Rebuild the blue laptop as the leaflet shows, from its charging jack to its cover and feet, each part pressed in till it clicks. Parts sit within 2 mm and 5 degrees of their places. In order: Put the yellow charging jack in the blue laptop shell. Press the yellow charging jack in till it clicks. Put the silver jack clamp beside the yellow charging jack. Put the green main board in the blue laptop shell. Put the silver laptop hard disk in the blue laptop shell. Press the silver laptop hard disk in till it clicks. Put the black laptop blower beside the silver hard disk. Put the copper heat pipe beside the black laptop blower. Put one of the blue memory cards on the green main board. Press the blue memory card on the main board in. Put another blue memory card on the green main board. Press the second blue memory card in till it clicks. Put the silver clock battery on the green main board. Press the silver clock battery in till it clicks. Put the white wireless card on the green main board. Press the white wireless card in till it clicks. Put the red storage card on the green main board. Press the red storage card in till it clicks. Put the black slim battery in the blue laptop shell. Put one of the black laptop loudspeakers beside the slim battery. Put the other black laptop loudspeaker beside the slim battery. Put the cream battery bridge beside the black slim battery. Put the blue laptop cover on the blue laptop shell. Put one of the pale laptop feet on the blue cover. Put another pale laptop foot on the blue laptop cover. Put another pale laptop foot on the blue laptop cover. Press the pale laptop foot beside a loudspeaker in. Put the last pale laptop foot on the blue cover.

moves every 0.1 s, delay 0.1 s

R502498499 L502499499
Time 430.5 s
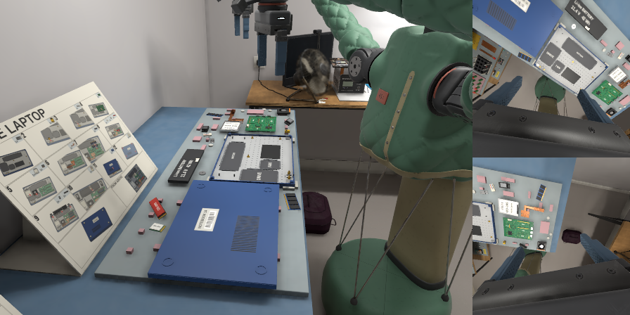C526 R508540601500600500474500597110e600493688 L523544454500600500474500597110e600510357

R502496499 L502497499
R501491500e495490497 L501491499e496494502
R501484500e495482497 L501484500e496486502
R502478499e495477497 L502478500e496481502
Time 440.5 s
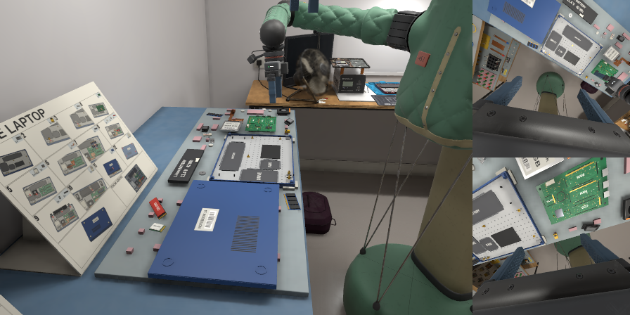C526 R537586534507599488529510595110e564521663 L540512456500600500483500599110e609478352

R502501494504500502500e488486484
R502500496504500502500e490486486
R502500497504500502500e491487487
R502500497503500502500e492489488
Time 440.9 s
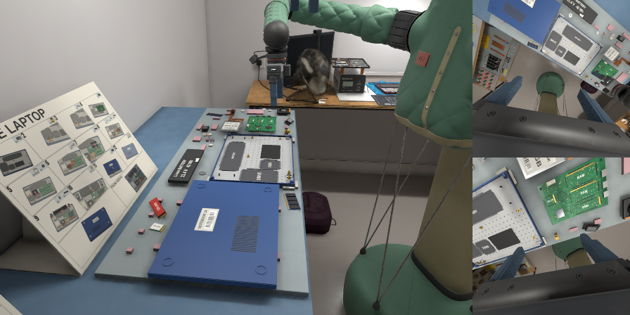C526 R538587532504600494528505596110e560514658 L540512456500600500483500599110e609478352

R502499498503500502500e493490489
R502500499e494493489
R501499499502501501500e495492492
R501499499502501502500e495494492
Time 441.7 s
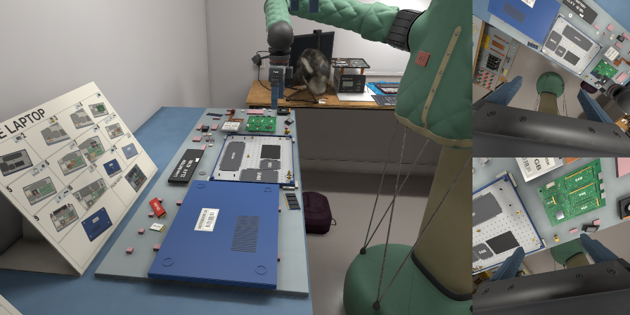C526 R538588531500600500529500596110e558506653 L540512456500600500483500599110e609478352

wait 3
R502498500
R503497499
hold
hold
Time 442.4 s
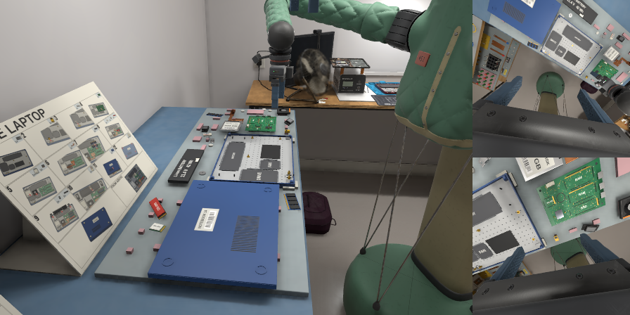C526 R538587531500600499529501596110e558506653 L540512456500600500483500599110e609478352

R502500500501499500460 L501499498
R505508500501496500460 L500499488
R509518499500493500460e494508495 L498499476
R513528499500491500460e493513495 L495499462e513512485
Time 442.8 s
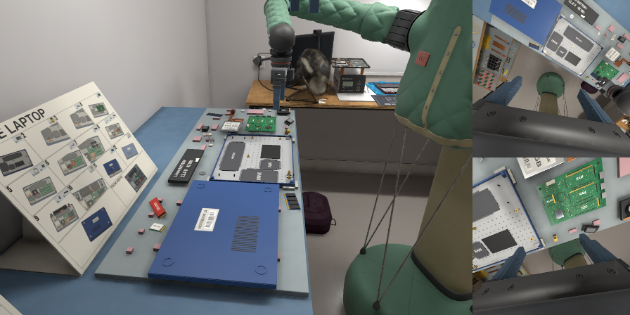C526 R539590531500600500525500597096e557506652 L540512452500600500483500599110e610479351

R513532499500491500460e491517494 L493498452e517514482
R510529499500493500460 L492498447e519516480
R506523500500496500476 L491499445e518517481
R503516500 L492499446e516516484
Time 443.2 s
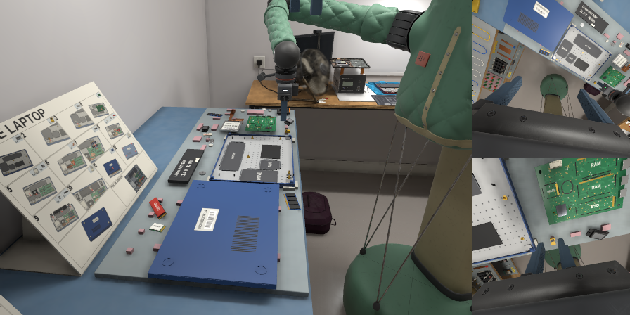C526 R544603531500600500514500599022e555512651 L536512431500600500483500599110e619484342

R501509500 L492499448e515515486
R502505501 L492499447e514514487
R501502501 L492498448e512513489
R501500501 L491498446e512512490
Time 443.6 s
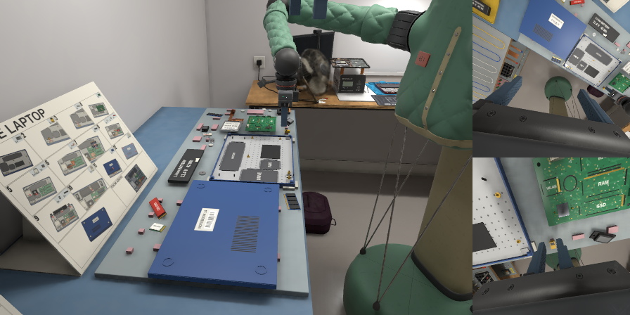C526 R544608530500600500513500599022e554514650 L533512407500600500483500599110e629491335

L491499448e510511492
L492498449e507510494
L492498451e505509495
L493498457e502506497
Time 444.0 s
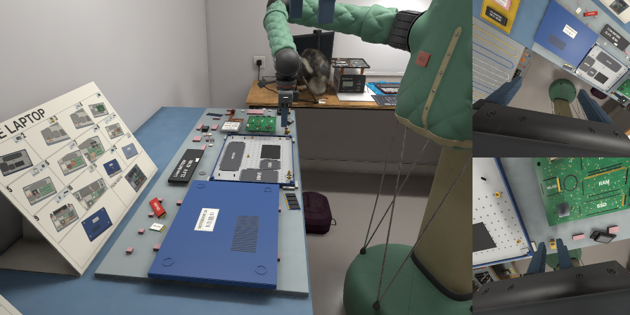C526 R544608530500600500513500599022e554515650 L529512384500600501483499599110e636496330

L495498466e499504499
L497498478e498503500
L498498488
L499497496
